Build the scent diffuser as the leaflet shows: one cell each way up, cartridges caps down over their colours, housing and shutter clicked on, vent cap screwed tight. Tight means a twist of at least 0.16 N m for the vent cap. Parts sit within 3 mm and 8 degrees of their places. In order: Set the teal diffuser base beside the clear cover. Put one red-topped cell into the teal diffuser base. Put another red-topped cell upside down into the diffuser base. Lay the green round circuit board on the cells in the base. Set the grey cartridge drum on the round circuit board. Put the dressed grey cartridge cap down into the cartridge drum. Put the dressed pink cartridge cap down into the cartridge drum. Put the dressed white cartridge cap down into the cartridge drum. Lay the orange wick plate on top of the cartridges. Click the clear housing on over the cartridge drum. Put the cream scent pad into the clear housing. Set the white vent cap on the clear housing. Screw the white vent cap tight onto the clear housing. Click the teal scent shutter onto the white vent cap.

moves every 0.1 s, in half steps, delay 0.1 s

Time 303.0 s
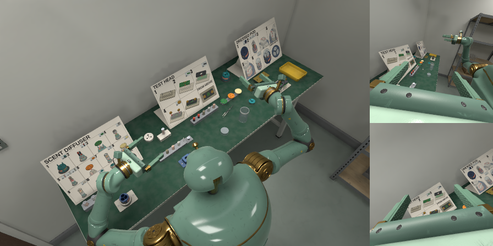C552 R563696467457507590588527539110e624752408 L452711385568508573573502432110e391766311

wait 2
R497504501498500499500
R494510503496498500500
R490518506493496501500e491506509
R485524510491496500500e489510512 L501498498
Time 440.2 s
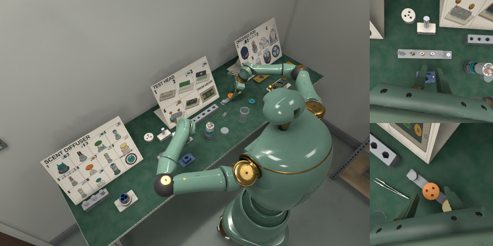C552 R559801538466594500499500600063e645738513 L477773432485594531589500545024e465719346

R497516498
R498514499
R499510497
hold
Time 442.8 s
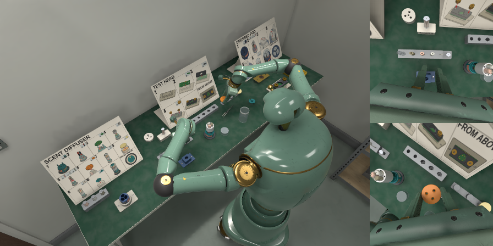C552 R538774498466594501502500600045e628724513 L477773432485594531589500545024e465718346

R453496407499502502500
R454498405
R456498406
R455498411500502500500
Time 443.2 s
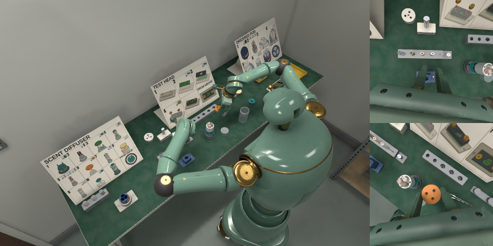C552 R528774479466594501503500600045e613722510 L476773432485594531589500545024e465719346

R460502418
R469510435
R478516454
R489516475
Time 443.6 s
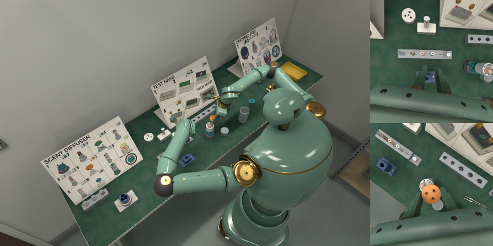C552 R521776465466594502504500600045e600723505 L476773432485594531589500545024e465719346

R496512491
R499506497
hold
hold
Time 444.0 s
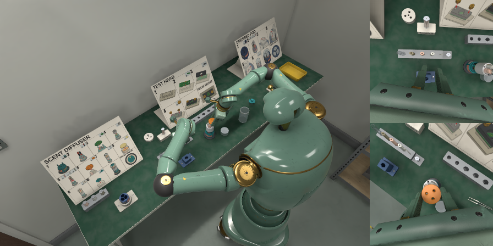C552 R520777463466594501504500600045e599724505 L476773432485594531589500545024e465719346

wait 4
R489502498500496500500
R480506498500494500500
R483512497500494500500
R494512499
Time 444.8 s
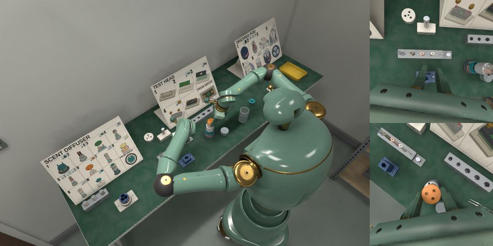C552 R518778463466594500501500600045e597725504 L476773432485594531589500545024e465719346

R500512500
R500510500
R500506500
hold
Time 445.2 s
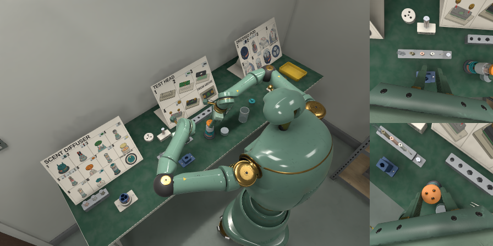C552 R517781463466594500500500600045e597726504 L476773432485594531589500545024e465719346

hold
R501500498500500500533
hold
hold
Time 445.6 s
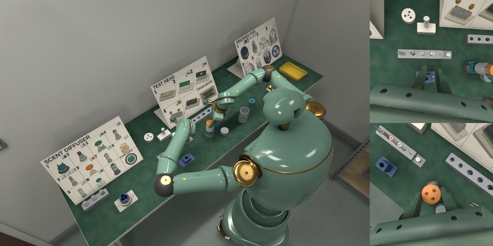C552 R517781463466594500500500600073e597726504 L476773432485594531589500545024e465719346

hold
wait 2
R504482500
R511468504
R540474519500496500500
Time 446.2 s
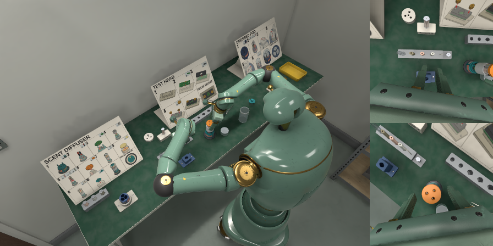C552 R518779463466594500500500600078e598724504 L476773432485594531589500545024e465719346

R572490536501494498500
R592500548501492498500
R599504549501492498500
R600506548499492497500
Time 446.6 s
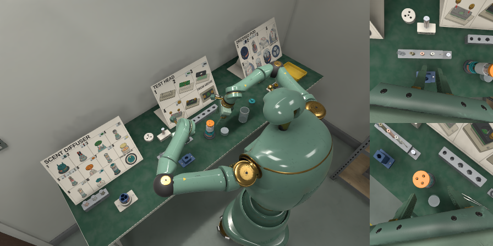C552 R533777471466594499496500600078e616724511 L477773432485594531589500545024e465719346

R600506548500492496500
R600504550500492496500
R600504550499492497500
R597504548499492497500
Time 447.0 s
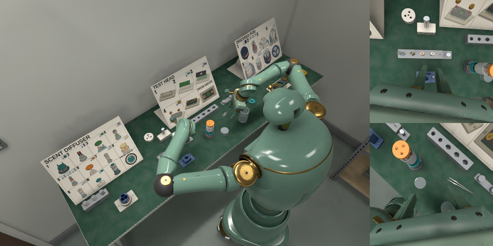C552 R553778481468595497490500600078e641725514 L476773432485594531589500545024e465719346

R590506544500494496500
R568510534502496497500
R545516522501496498500
R523518512
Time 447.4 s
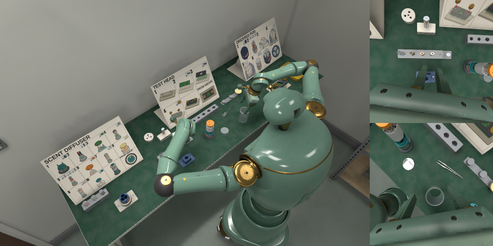C552 R570780489469595496486500599078e658727510 L477773432485594531589500545024e465719346

R509516505
hold
hold
hold
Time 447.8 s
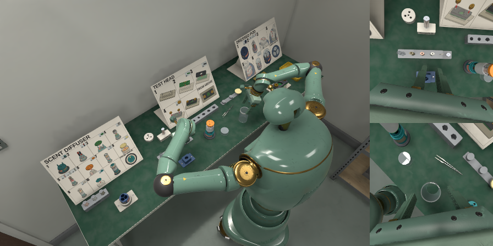C552 R572782491469595495485500599078e659728510 L476773432485594531589500545024e465719346

hold
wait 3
R500514496
R500530493
R497542493e493510503
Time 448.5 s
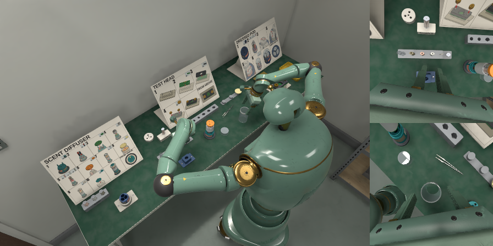C552 R571785490469595495485500599078e659730510 L477773432485594531589500545024e465719346

R495542497
R496532500
R498520499
R501510498
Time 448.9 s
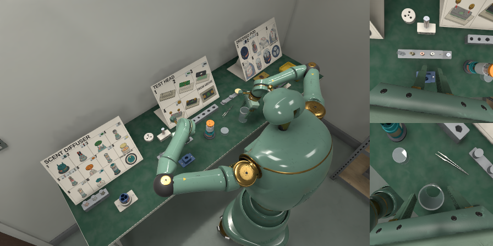C552 R571793490469595495485500599078e657732511 L476773432485594531589500545024e465719346

hold
hold
hold
R500498500500500500460
R500498500500500500460
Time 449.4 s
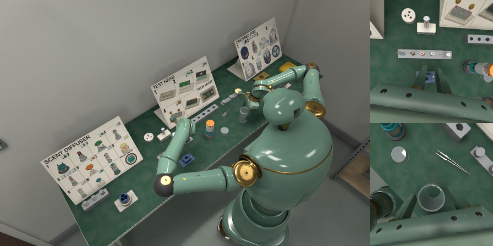C552 R571793490469595495485500599074e657732511 L477773432485594531589500545024e465719346

R500500500500500500460
hold
hold
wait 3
R498482496
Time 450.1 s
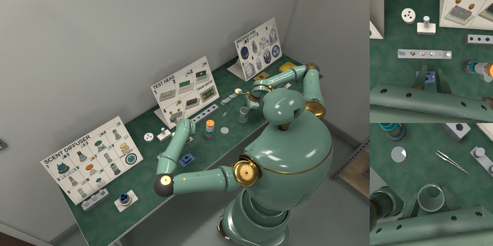C552 R571793490469595495485500599053e657732511 L476773432485594531589500545024e465719346

R491460495
R473438486500504500500
R457422479500506500500
R445412472500506500500
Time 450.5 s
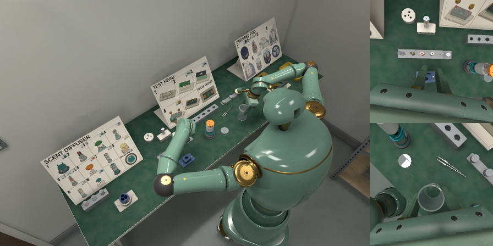C552 R565781487469595496488500599053e651727512 L477773432485594531589500545024e465719346

R441410470500508500500
R440412469500508500500
R434418466499508502500
R423432461499510502500
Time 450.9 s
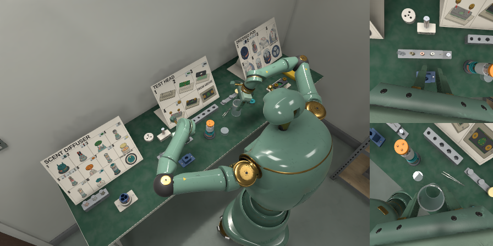C552 R552763481470595498494500600053e635717513 L477773432485594531589500545024e465719346

R413450458499512502500
R407470454500514500500
R403486452500514500500
R405496453501514503500
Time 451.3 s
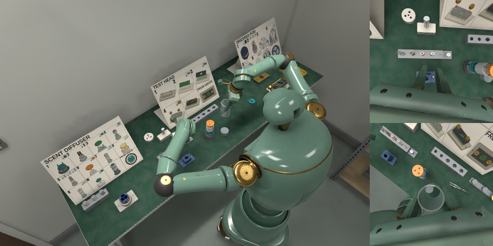C552 R533756471470596501503500600053e612710507 L476773432485594531589500545024e465719346

R410502456501512503500
R430514465501510503500
R453526477499506502500
R477528488
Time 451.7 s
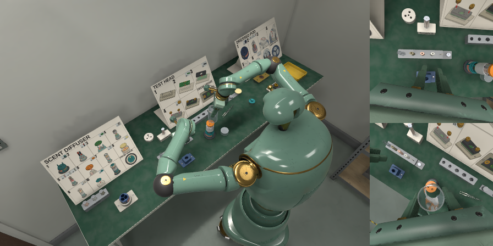C552 R518758463470595503511500599053e596711500 L476773432485594531589500545024e465719346

R492520498
R500510500
hold
hold
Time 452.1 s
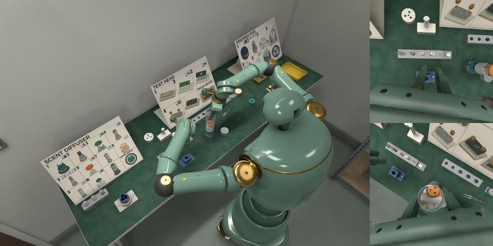C552 R516761463469595503511501599053e595712500 L476773432485594531589500545024e465719346

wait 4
R500500500502502501500
R502504501
R502508501
R502508501
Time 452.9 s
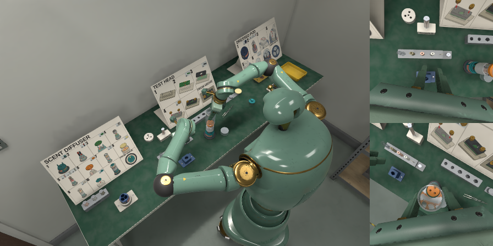C552 R517762463469595504511500599053e595713500 L476773432485594531589500545024e465719346

R500508500
R500508500
R501508498
R501508498
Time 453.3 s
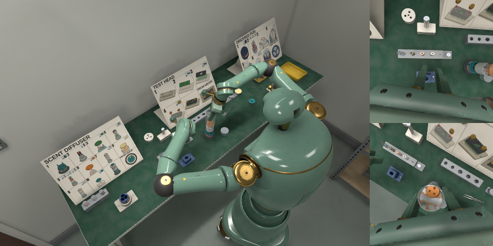C552 R516764464469595504511500599053e595714501 L476773432485594531589500545024e465719346

R501506498
hold
hold
hold
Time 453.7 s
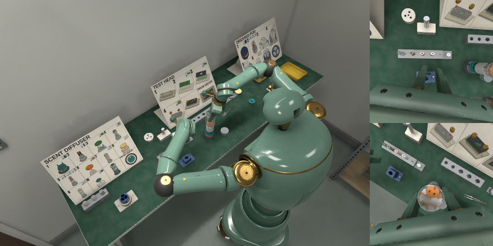C552 R516765463469595504511500599053e595715501 L476773432485594531589500545024e465719346

R502512501
R502528501
R500536500
R500538500
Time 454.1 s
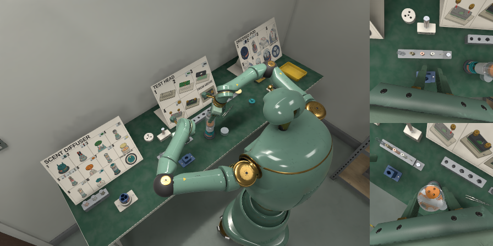C552 R516770464469595504511500599053e595717501 L476773432485594531589500545024e465719346

R501538498
R501538498
R501538498
R500536500
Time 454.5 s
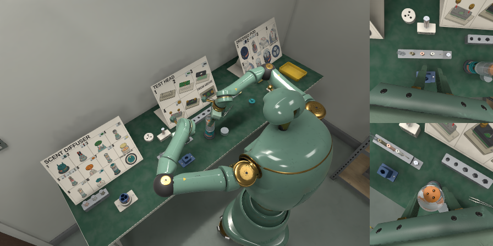C552 R516779464469595504511500599053e594722502 L476773432485594531589500545024e465719346

R503530499
R503524499
R500518500
R502516501
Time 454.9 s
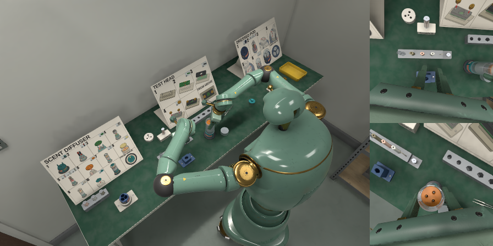C552 R516784463469595503511500599053e594726502 L476773432485594531589500545024e465719346

R502512501
R502514501
hold
R500510500
R500506500
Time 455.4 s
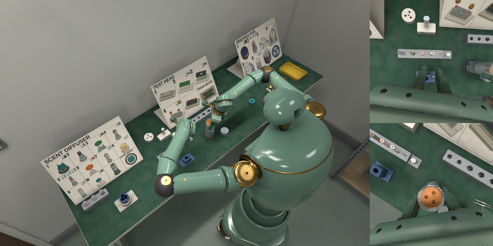C552 R516784463468595504511500599053e594726502 L477773432485594531589500545024e465719346

R502502501
R502500501
hold
hold
R502506501
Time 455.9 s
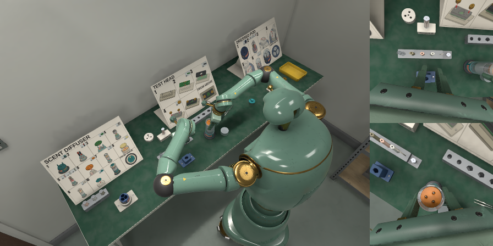C552 R516784463469595503511500599053e594726502 L476773432485594531589500545024e465719346

R502510501
R502514501500500500500
R500518500
R500522500
R501524503
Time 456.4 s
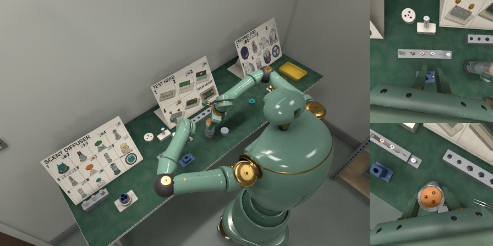C552 R516785463468595504511500599053e594726502 L477773432485594531589500545024e465719346

R502526504
hold
hold
R501518503
R502510501
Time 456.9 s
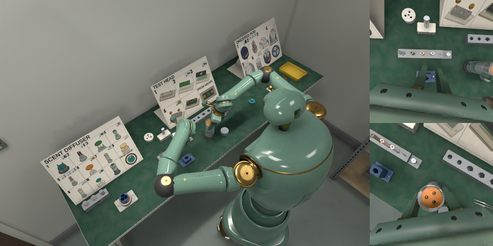C552 R516785463468595504511500599053e594726502 L477773432485594531589500545024e465719346

R503504502
R503500502
R502498501
hold
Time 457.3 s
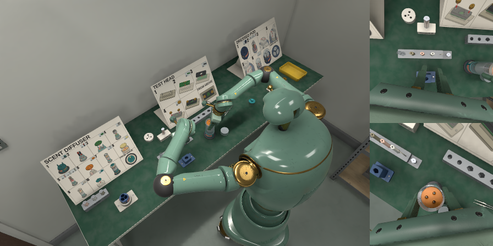C552 R516785463468595503511500599053e594726502 L476773432485594531589500545024e465719346

hold
R502500501501500498515
hold
R502498501
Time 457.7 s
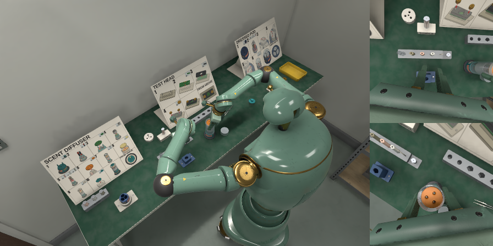C552 R516785464469595504511500599068e594726502 L476773432485594531589500545024e465719346

hold
hold
hold
R501482498
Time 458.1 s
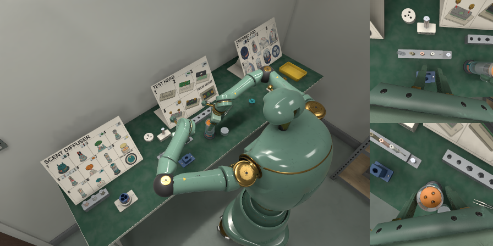C552 R516784464469595504511500599068e594726502 L476773432485594531589500545024e465719346

R503460499
R506442506500502500500
R513438517498506499500
R530446543498514496500
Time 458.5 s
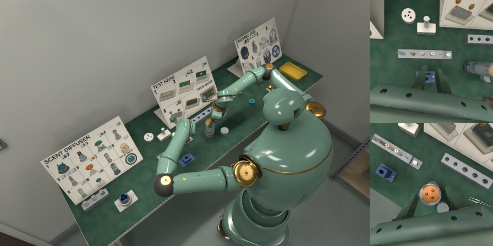C552 R518774465469595504513500599068e596720503 L476773432485594531589500545024e465719346

R547460570498522492500
R558480586496526491500
R561494592496528491500
R561500592497528489500
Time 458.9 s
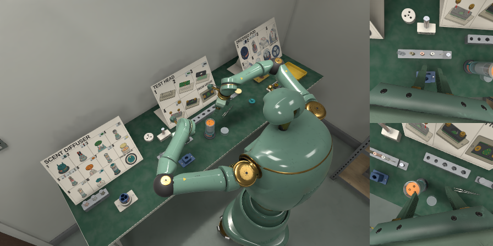C552 R529769482475597506530501595068e609716508 L477773432485594531589500545024e465719346

R562502591497530489500
R562502591496530491500
R562502591496530491500
R562508591494528490500
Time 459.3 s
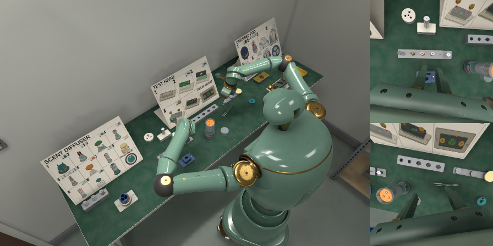C552 R542769501483598508550502586068e622716511 L477773432485594531589500545024e465719346

R561516590494528490500
R558528586496528491500
R556538582496526491500
R555550579495526492500
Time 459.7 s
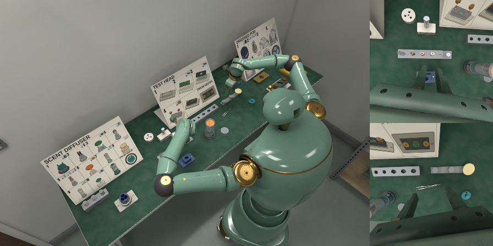C552 R554774520491599506567501575068e632719513 L477773432485594531589500545024e465719346

R553556576495524492500
R549560574494524494500
R548560573496524495500
R549558571496522495500
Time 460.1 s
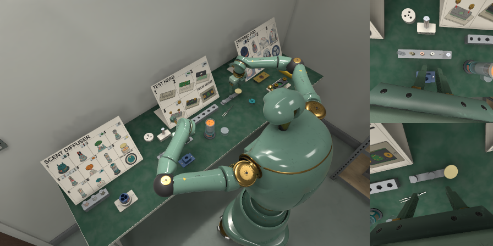C552 R564787536496600503579501561068e636725514 L476773432485594531589500545024e465719346

R546554564496520495500
R534548548498516496500
R521542531499512497500
R510530515
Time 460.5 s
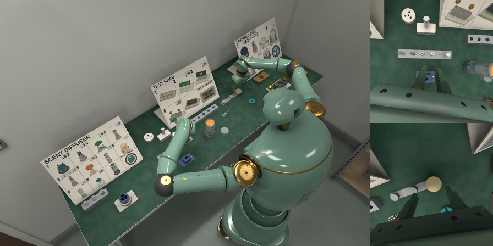C552 R572798547500600500586500551068e637731514 L477773432485594531589500545024e465719346

R504518505
R502508501500500500500
hold
hold
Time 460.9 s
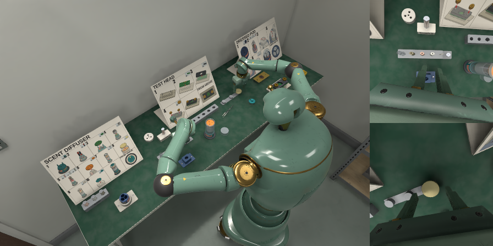C552 R572800548500600500586500551068e636732514 L476773432485594531589500545024e465719346

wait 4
R496506502
R494514506
R495516504501500498500
R499512502
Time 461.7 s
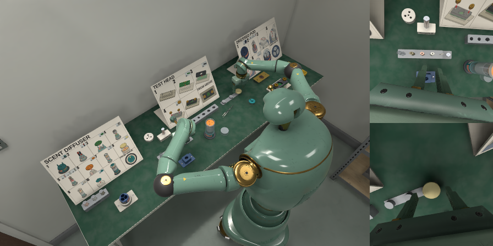C552 R572802549500600500586500551068e634734514 L476773432485594531589500545024e465719346

R500506500
hold
hold
R501498498500500500470
